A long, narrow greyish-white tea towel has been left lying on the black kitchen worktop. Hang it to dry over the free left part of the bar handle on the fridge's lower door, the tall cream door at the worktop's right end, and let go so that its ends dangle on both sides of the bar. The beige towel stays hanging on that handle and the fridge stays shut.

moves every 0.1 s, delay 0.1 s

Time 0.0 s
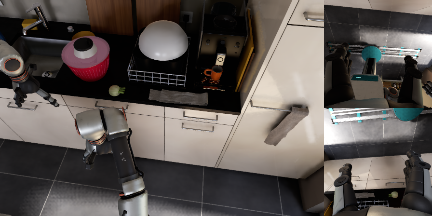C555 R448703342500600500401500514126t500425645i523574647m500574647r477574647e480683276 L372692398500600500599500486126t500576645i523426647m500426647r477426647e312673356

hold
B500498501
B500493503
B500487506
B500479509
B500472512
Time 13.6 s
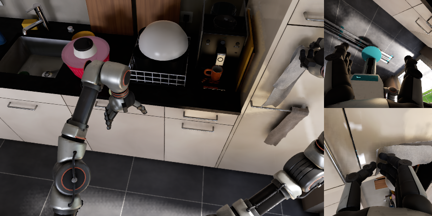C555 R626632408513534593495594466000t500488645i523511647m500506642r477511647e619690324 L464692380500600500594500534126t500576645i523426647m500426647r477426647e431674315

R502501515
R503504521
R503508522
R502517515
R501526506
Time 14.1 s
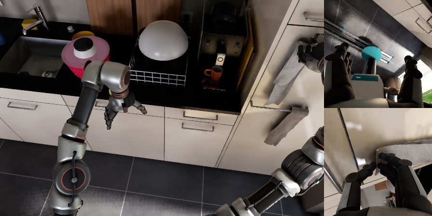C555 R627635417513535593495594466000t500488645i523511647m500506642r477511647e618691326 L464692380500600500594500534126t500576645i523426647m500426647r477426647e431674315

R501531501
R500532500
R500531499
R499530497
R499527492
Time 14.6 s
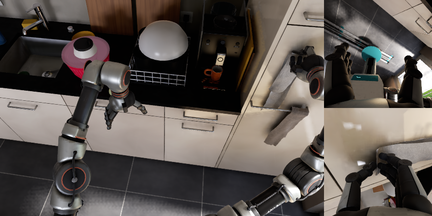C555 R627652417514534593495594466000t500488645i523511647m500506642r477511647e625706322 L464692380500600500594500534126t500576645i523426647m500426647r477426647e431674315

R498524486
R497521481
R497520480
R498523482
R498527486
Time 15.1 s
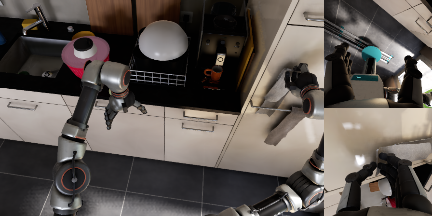C555 R626664408514534593495594466000t500488645i523511647m500506642r477511647e630718315 L464692380500600500594500534126t500576645i523426647m500426647r477426647e431674315

R499535491
R500543496
R500548499e505533478
R500549500e503533478
R500549501e502532476
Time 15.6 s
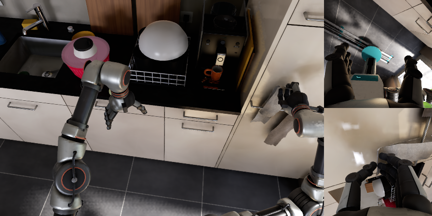C555 R625686405514534593495594466000t500488645i523511647m500506642r477511647e634735303 L464692380500600500594500534126t500576645i523426647m500426647r477426647e430673315

R500549501e501528475
R501549501e499528477
R501548501e498526477
R500548501e497524477
R500547500e496523477
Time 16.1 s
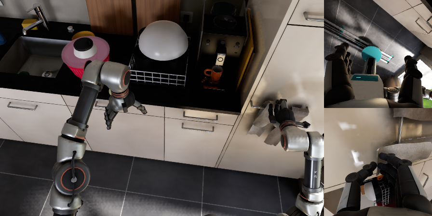C555 R626713406514534593495594466000t500488645i523511647m500506642r477511647e633749290 L464692380500600500594500534126t500576645i523426647m500426647r477426647e431674315

R500541500e495520482
R500534500
R500529501
R500526501
R500523500
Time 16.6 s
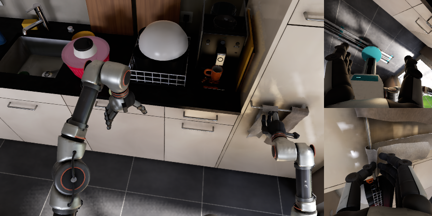C555 R625733406514534593495594466000t500488645i523511647m500506642r477511647e631757282 L464692380500600500594500534126t500576645i523426647m500426647r477426647e430673315

R500519500e496511494
R500511500e497508497
hold
hold
hold
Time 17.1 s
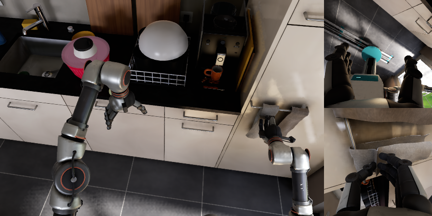C555 R625739406514534593495594466000t500488645i523511647m500506642r477511647e630760280 L464692380500600500594500534126t500576645i523426647m500426647r477426647e430673315

hold
hold
hold
Rt500497500i500507500m500503503r500507500
Rt500488500i500506499m500511504r500506499
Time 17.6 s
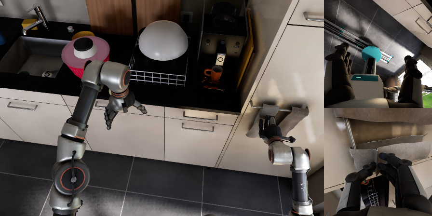C555 R625739406514534593495594466000t500488645i523511647m500506642r477511647e630760280 L464692380500600500594500534126t500576645i523426647m500426647r477426647e430673315

Ri500507499m500511503r500506499
Rt500489500i500508500m500509502r500507500
Ri500509501m500509501r500509501
Ri500510501m500509501r500509501
Ri500509500m500509500r500509500
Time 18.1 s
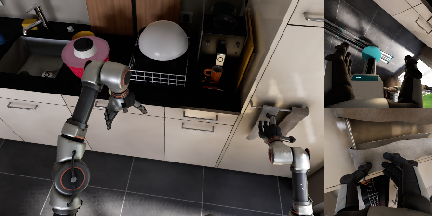C555 R625739406514534593495594466026t500475645i523523647m500519646r477522647e630760280 L464692380500600500594500534126t500576645i523426647m500426647r477426647e430673315

Rm500509500r500507500
Rm500508500
Rm500505500
hold
hold
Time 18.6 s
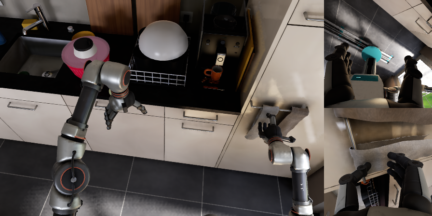C555 R625739406514534593495594466039t500474645i523531646m500531646r477530647e630760280 L464692380500600500594500534126t500576645i523426647m500426647r477426647e430673315

hold
R499500493t500492499i500502500m500501500r500502499
R498500484t500486499i500507500m500507500r500507499
R497500473t500482500i500512500m500512500r500513500
R495500465t500482500i500515500m500515500r500515500e491516474
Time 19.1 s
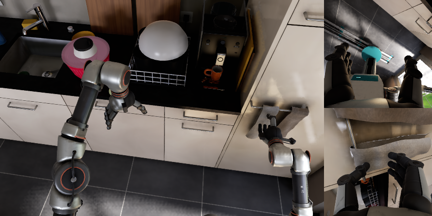C555 R625739401514534593495594466051t500466645i523535647m500534647r477534646e629762275 L464692380500600500594500534126t500576645i523426647m500426647r477426647e430673315

R494500461
R495500463r500506500
R496500471m500503500
R497500479
R499501490e495506492
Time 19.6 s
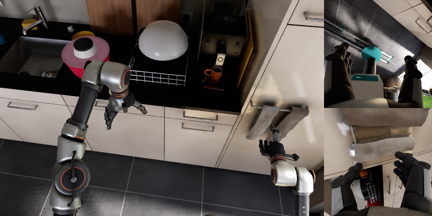C555 R622739383514534593495594466078t500451645i523547647m500547647r477547647e624768261 L464692380500600500594500534126t500576645i523426647m500426647r477426647e430673315

R500500497
hold
hold
hold
hold
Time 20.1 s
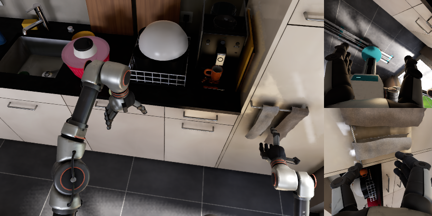C555 R622739381514534593495594466079t500451645i523548646m500548647r477547647e623769261 L464692380500600500594500534126t500576645i523426647m500426647r477426647e430673315

hold
hold
hold
hold
hold
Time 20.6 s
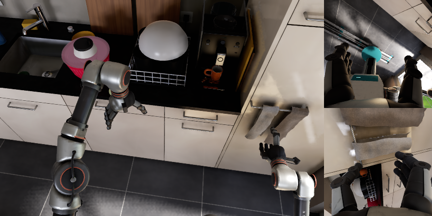C555 R622739381514534593495594466079t500451645i523548646m500548647r477547647e623769261 L464692380500600500594500534126t500576645i523426647m500426647r477426647e430673315

hold
hold
hold
hold
hold
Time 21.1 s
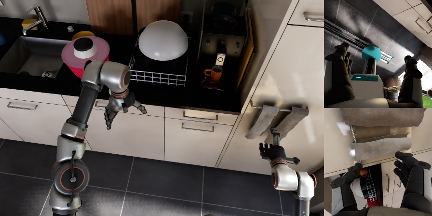C555 R622739381514534593495594466079t500451645i523548646m500548647r477547647e623769261 L464692380500600500594500534126t500576645i523426647m500426647r477426647e430673315

done
